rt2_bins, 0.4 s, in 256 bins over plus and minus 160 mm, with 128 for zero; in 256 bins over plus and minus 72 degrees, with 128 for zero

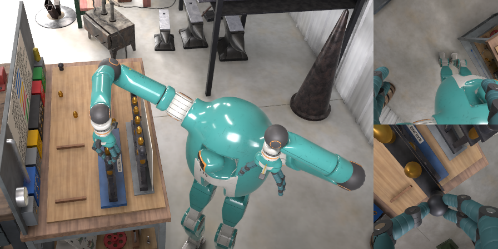R 374 -364 1155, 2 4 -100, -7 100 4, 16, tips 0 -16 143, 12 17 145, -12 17 145. L 275 208 1275, 0 0 -100, 0 -100 0, 126, tips 0 75 145, 12 -74 147, -12 -74 147. Base. Camera 1161 296 2446, -62 -27 -73, -45 89 6

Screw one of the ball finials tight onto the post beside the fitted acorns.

0 127 128 128 129 128 56 254 128 127 128 128 128 128 128 128 128 128 128 128 128 128 128 0 128 128 128 128 128 128 128 128 128 128 128 128
